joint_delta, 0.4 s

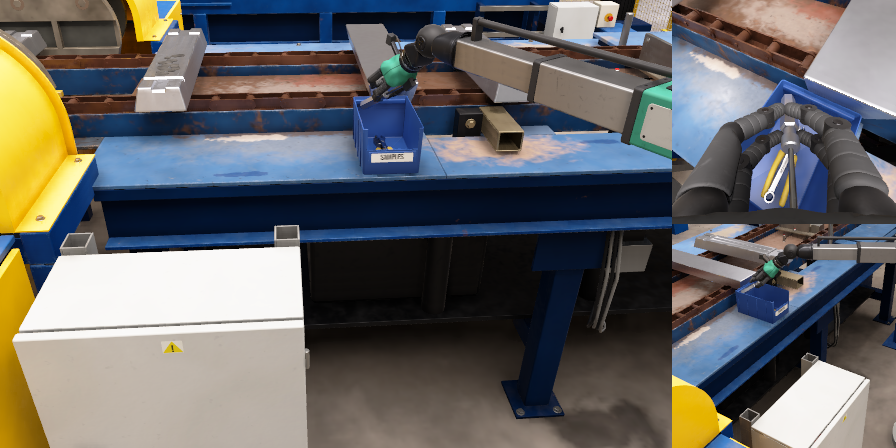R joints 60 184 189 1 -42 89, 570 -895 1121, 38 -64 -67, -86 -51 0, 0, tips 18 -5 146, 18 8 146, -18 21 146, -18 -7 146. Torso joints 957. Camera 802 620 1644, -7 -85 -52, -100 8 0

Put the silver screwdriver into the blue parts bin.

R500506506501462501501t500502499i500496498m500496499r500505498
